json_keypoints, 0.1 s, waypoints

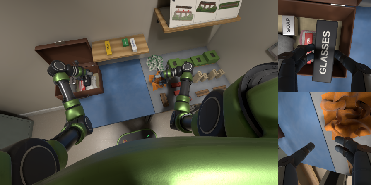R 489 -257 102, 13 48 -87, -22 -84 -50, 46, tips 0 -32 145, 12 31 147, -12 31 147. L 627 259 151, 31 0 -95, -1 -100 0, 41, tips 0 29 145, 12 -29 146, -12 -29 146. Base. Camera 92 -14 879, 40 -10 -91, -24 -97 0
{"right": {"points": [473.1, -314.8, 206.2, 496.1, -229.4, 118.5, 481.4, -285.2, 85.5], "thumb": [0.0, -32.1, 145.3], "index": [11.5, 31.5, 146.9], "middle": [-11.5, 31.4, 146.9]}, "left": {"points": [589.9, 258.8, 265.1, 626.7, 228.1, 150.9, 627.1, 289.4, 151.0], "thumb": [0.0, 29.1, 144.9], "index": [11.5, -29.4, 146.3], "middle": [-11.5, -29.2, 146.3]}, "base": [0.0, 0.0, 0.000]}

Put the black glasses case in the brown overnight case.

{"right": {"points": [473.3, -315.0, 206.7, 496.3, -229.4, 119.1, 481.4, -285.6, 85.9], "thumb": [0.0, -31.5, 145.3], "index": [11.5, 31.0, 146.9], "middle": [-11.5, 31.0, 146.9]}, "left": {"points": [588.9, 257.4, 210.0, 625.9, 234.3, 95.8, 626.2, 280.7, 95.9], "thumb": [0.0, 18.9, 142.6], "index": [11.5, -20.7, 144.5], "middle": [-11.5, -20.5, 144.4]}, "base": [0.0, 0.2, 0.000]}
